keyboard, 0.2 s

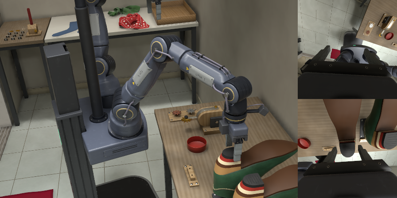R 224 753 938, 0 100 0, 13 0 -99, 68. L -9 526 1723, 0 100 0, 35 0 -94, 110. Base. Camera 990, -3 50 86, 100 7 0

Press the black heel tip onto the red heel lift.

R> a1 r16
